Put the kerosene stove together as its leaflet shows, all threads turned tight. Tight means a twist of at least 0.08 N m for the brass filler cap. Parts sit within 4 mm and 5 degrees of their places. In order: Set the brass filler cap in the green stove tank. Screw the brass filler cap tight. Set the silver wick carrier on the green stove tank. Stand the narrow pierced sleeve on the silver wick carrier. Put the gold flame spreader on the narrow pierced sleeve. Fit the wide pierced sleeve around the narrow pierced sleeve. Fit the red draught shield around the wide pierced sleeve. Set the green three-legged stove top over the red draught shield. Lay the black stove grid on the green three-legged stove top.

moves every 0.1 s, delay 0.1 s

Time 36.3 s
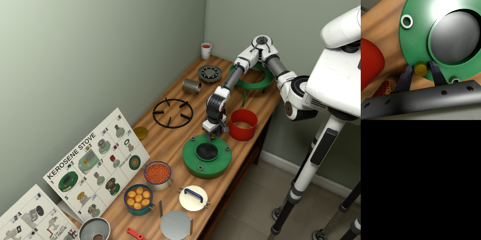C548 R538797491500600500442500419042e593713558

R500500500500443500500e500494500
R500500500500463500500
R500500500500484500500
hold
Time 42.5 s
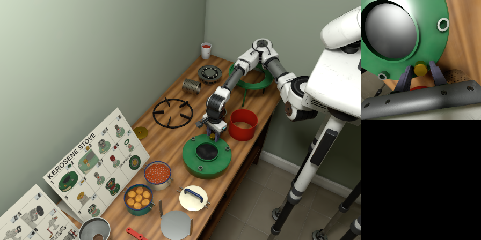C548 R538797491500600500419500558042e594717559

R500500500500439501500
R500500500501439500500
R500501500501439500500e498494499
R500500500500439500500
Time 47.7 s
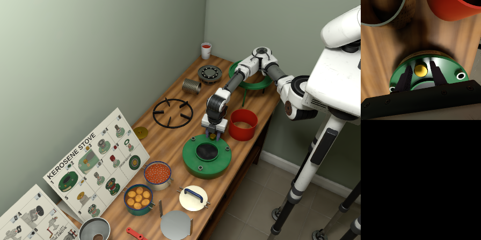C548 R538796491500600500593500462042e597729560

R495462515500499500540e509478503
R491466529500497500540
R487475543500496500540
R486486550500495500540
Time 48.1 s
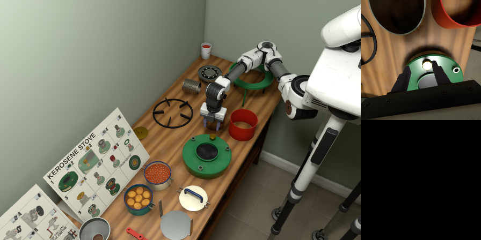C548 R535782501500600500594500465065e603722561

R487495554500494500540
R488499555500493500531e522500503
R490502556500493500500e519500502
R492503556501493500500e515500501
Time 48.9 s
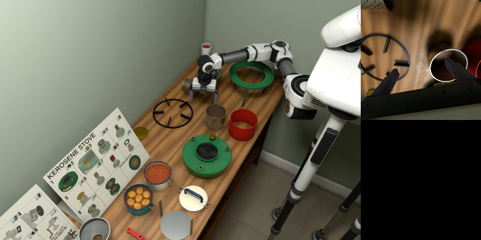C548 R528783546500600499599500484110e617723563

R502504556501492500500e508502501
R504504556500492500500e507503501
R506502556500492501500e506501501
R508505555501492501500e505502500
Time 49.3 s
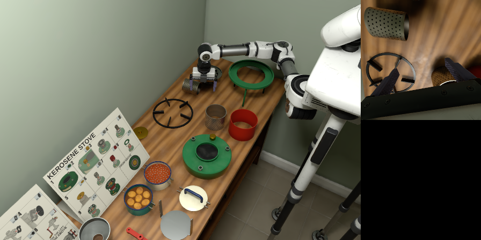C548 R529784568500600499600500495110e620724563

R509504556501492500500e502501500
R511503555501493500500e500501500
R514503554500494500500e499502500
R516504554500494500500e497502500
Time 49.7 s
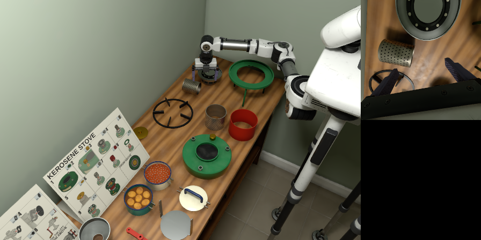C548 R534785590500600500600500505110e620725563

R517504554501494500500e495503500
R518504551501495500500e494501500
R517503544
R514501535
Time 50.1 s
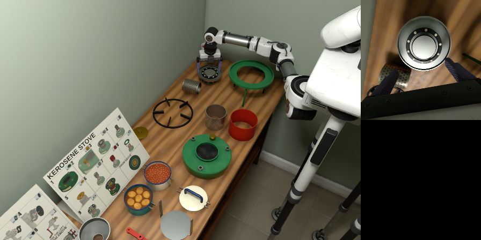C548 R541787610500600499599500512110e617726563

R508501520
hold
hold
hold
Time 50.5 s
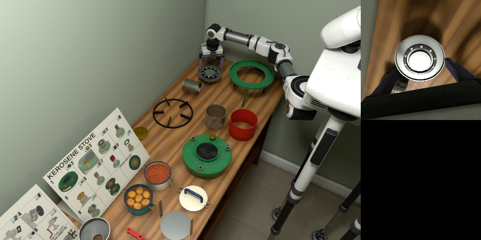C548 R543787615500600500599500512110e616726563

hold
R499511499500499501500
R498521498
R498527498
R499523499500500500460
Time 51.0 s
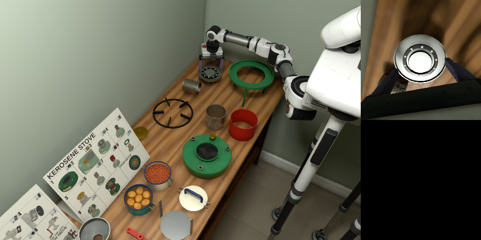C548 R542792615499600500599501513110e616730563

R500516500500500500460e500505499
R500509499500500500460
hold
R500501500500500500460
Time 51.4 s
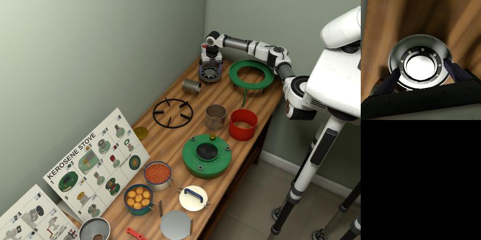C548 R542798615499600500599501513097e616731563

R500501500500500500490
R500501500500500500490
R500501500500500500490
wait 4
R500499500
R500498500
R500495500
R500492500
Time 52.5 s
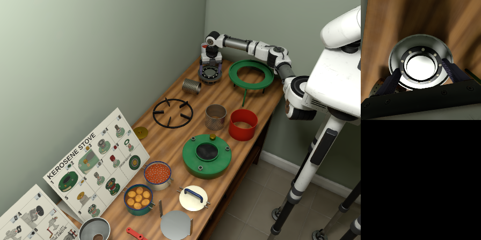C548 R542798615500600500599500513097e616731563

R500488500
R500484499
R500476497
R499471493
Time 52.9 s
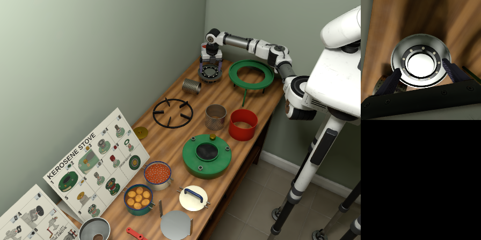C548 R542791614500600500599500513098e617728563

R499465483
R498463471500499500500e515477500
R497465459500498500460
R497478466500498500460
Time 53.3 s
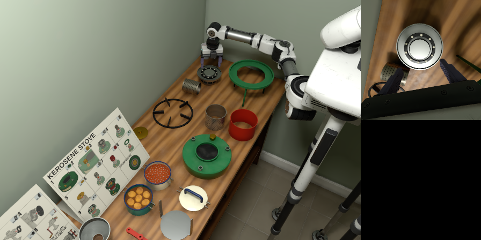C548 R541777604499600501599500514087e623720563

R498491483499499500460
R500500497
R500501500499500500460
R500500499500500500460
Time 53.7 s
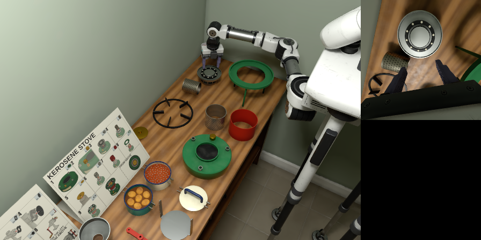C548 R541775600499600500599501515055e624720563

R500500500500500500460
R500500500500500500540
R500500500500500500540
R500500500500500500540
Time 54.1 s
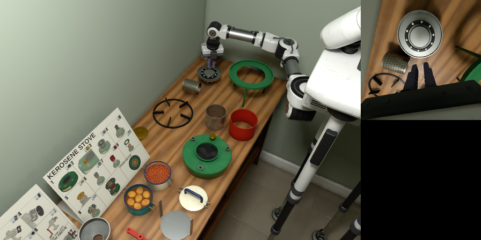C548 R541775600499600500599501515015e624720563

R500500500500500500540
R500500500500500500540
R500500500500500500540
R500500500500500500540
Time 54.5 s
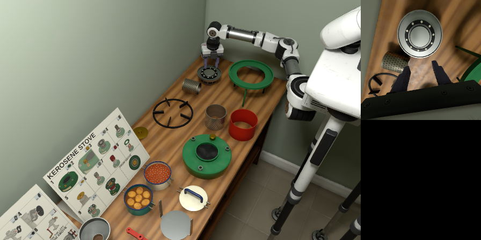C548 R541775600499600500599501515066e624720563

R500500500500500500540
R500500500500500500529
hold
hold
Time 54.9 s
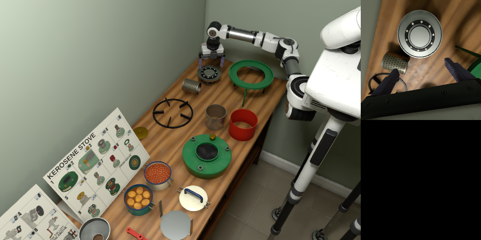C548 R541775600499600500599501515109e624720563

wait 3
R500508509
R500516519500501500500
R501524528
R501525531500502500500
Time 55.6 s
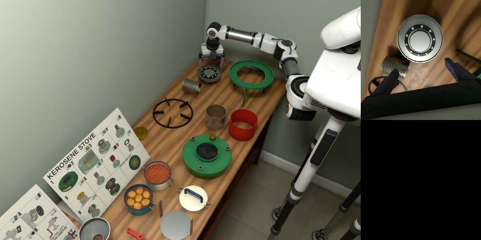C548 R541780606500600500599500514109e621723563

R501522527
R501516521
R501509511
R500504504
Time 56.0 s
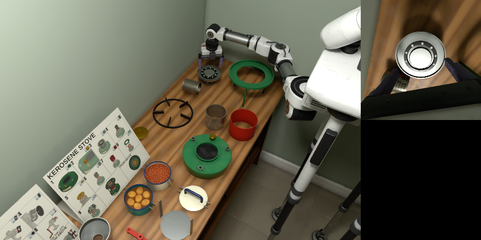C548 R542787615500600499599501513109e616727563

hold
hold
hold
R500510500500501499500e500501499
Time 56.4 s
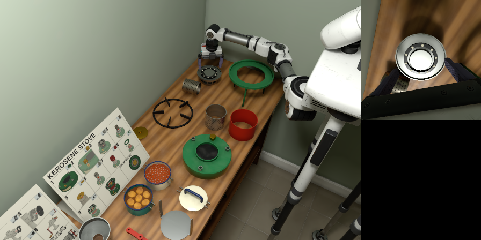C548 R541787615499600500599501513109e616727563

R500520500e498507499
R499525500e498510499
R499521500
R500515500
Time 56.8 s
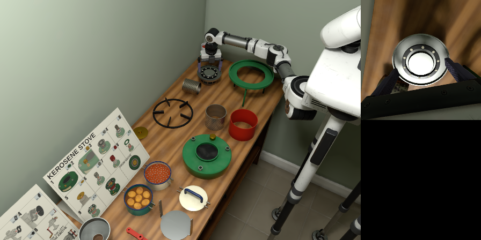C548 R541796615500600500599500512109e615730563

R500504500
hold
hold
hold
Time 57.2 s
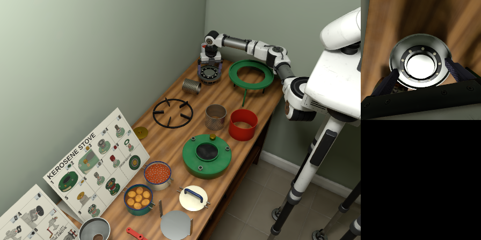C548 R541797614500600500599500512109e615731563

R500503500501500500460
R500505500501500500460
R500504500500500500460
R500501500500500500460
R500501500500500501490
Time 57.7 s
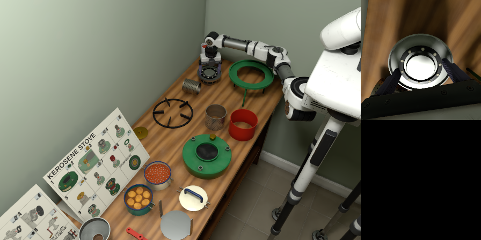C548 R541798614500600500599500512098e615731563

R500501500500500501490
R500501500500500500490
hold
hold
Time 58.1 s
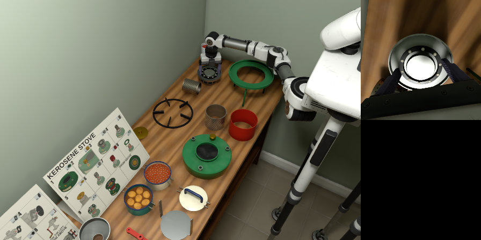C548 R541798614500600501599499512098e615731563

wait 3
R500500500
R500498500
R500497500
R500494500
R500491500
R500490500
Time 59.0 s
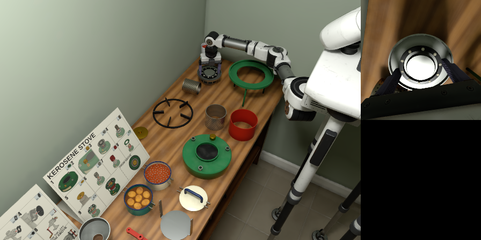C548 R541797614500600500599500512098e616731563

R500493500
R500495500
hold
hold
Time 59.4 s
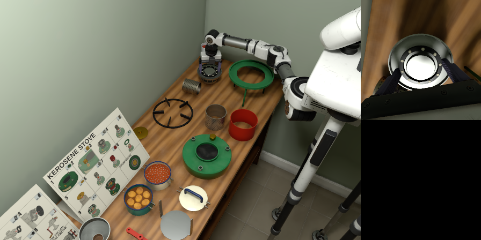C548 R541795615500600501599500512098e616730563

hold
R500491499
R499482497
R499470492
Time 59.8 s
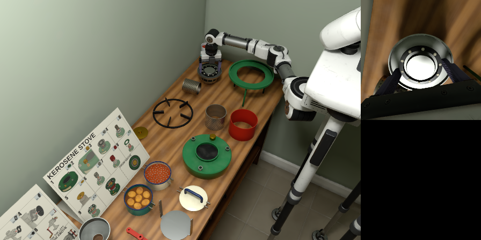C548 R541792614500600501599500512098e616729563

R499465485500499500500e509480500
R498462474e514479500
R498464462500498500500e516480500
R496471452e517483499
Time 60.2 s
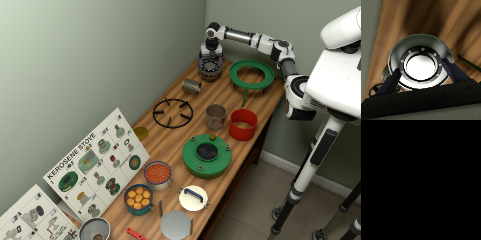C548 R540778605500600501599500513098e621721563

R496477447499498500500e518486498
R496484444499498500500e513492499
R496488443e510495499
R495492442500498500500e506495499
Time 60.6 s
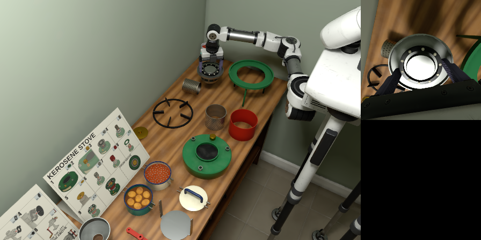C548 R539771583500600501599500515098e627717562

R495495441e503495499
R495497440499498500500e498497500
R495499441499498500500e496497500
R494499441499497500500e491495500
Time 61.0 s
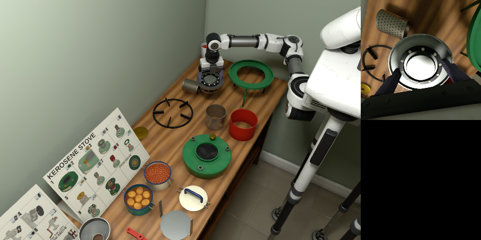C548 R537769560500600501598500518098e628715562

R494500441
R494498441500498500500
R495499441500498500500
R495499441500497500500e477495500
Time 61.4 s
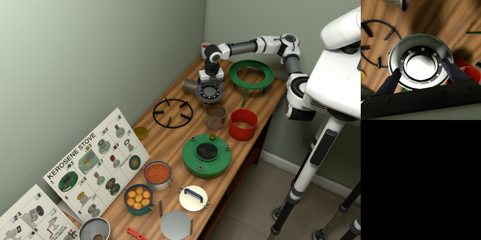C548 R535769536500600501598500521098e622714562

R495499441e473494499
R496499442499498500500e469493497
R496499442499498500500
R495499442500498500500
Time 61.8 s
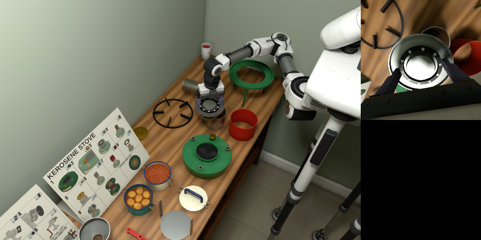C548 R533769513500600501597500524098e610712561

R495499441500498500500
R495499441500498500500e453494488
R495499442499498500500e453493485
R496502444e452494481
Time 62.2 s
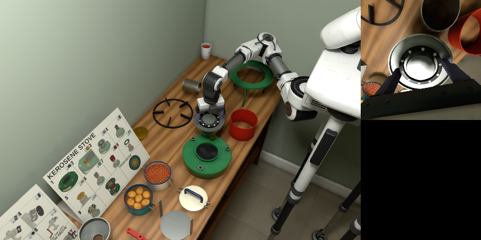C548 R531769489500600501596500526098e591709557

R496505448499498500500e455496480
R496512458500499500500
R497517469
R499520483
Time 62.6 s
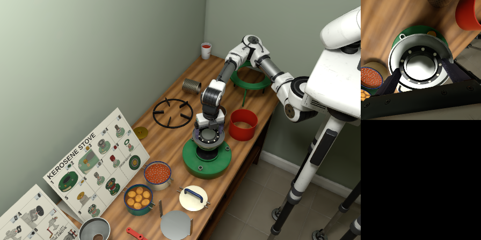C548 R530774472500600501596499527098e575709549

R499516493
R500509499
R500503499
hold
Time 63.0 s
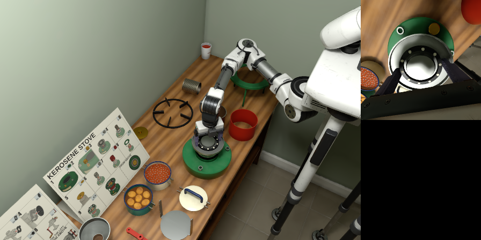C548 R530779470500600501596500527098e573712549

R500499500
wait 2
R500504501499499500500
R500509501
R501511501
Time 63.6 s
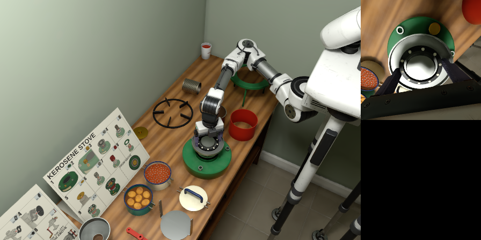C548 R530780470500600500596500528098e573713549

R501509500
R500508500
R500508500
R500505500
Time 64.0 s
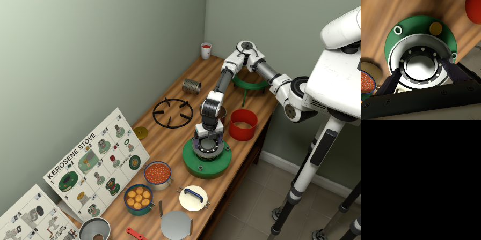C548 R530784470500600500596500528098e573715549

hold
hold
R500502500500500500512
R500501500
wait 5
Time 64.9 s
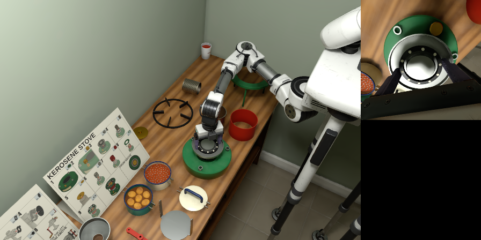C548 R530784470500600500596500528098e573716549

hold
hold
hold
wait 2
R499486507e508491504
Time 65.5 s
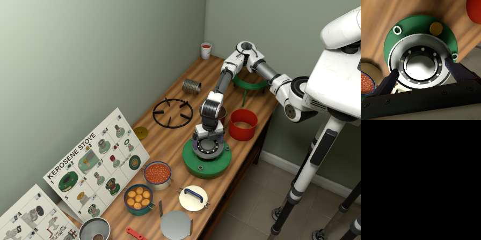C548 R530784470500600500596500528109e573716549

R499472516501499501482e516484507
R497474535503496502500e528483512
R496487551505492502500e536489515
R494499561506489502500
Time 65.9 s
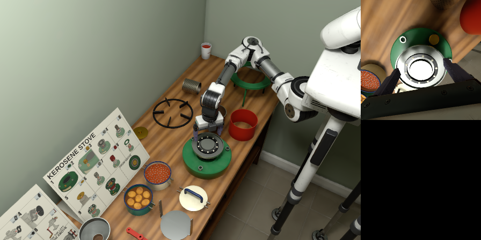C548 R529776482498600503594501534091e583710553

R494504563508488503500
R495506563509487504500
R494506563509486504500e538497510
R494506562509485505500e538498508
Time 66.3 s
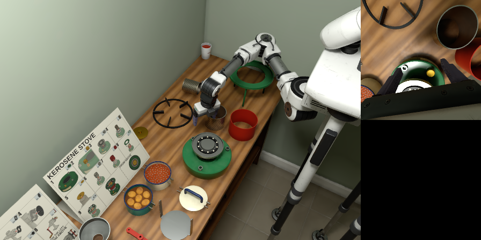C548 R526778507492599513587501550091e599710559

R493506562509485506500e539499507
R493506562508485506500e539503506
R493506562508484507500e539505504
R492505561508484507500e537507503
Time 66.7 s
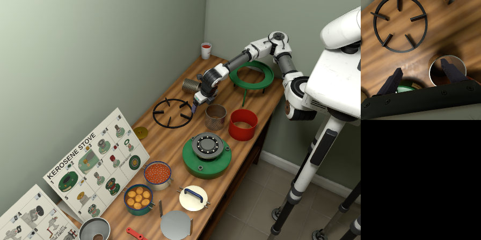C548 R523781532480596521574501567091e614711562

R492505561508484508500e535507501
R492505561507485508500e532509500
R493506561506486508500e532513500
R493506560506487508500e525514499
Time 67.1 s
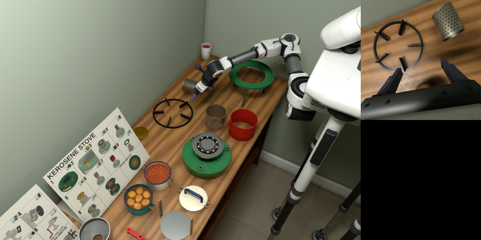C548 R520783557466591524558500581091e628715562

R493505560505487508500
R493505560504489507500
R494506558503491506500
R495512548503494504500e499515501
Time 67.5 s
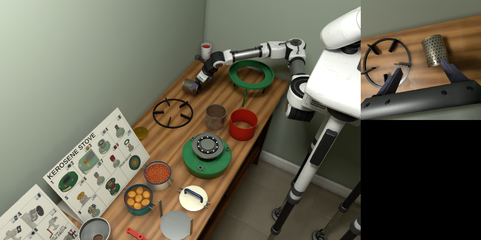C548 R518785581454586522545501589091e634722562

R497516536e496511500
R498512519
R499506507500500500500
hold
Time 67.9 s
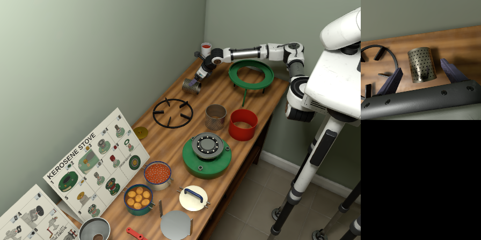C548 R517790590452585522542500591091e633725562

hold
hold
hold
R499511499
R498522499
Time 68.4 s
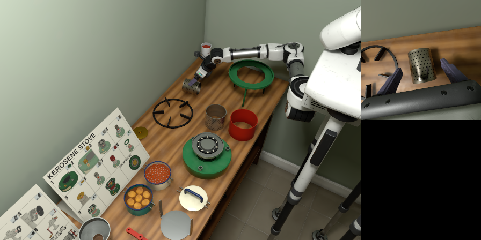C548 R517790590452585523542500591091e633726562

R498531499
R499531499e495516500
R500528499e495512500
R500523500500500500460
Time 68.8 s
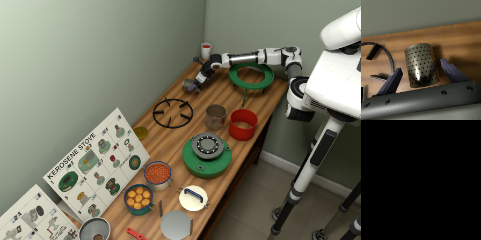C548 R516801590452585522542500591091e631732562

R500516501500500500460
R500508500500500500460
hold
hold
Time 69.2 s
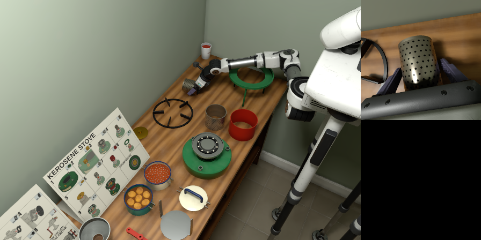C548 R516807590452585522542500591088e631734562

R500500500500500500460
R500500500500500500490
R500500500500500500490
R500500500500500500490
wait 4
R501485494
R501471485499500498500
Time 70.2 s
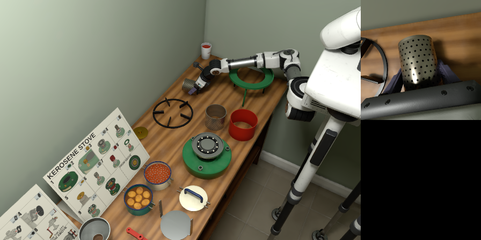C548 R516807590452585522542500591073e631734562

R503466468497500494500
R505473453494500489500
R507479443492500484500e481467502
R508481441491500481500e473466501
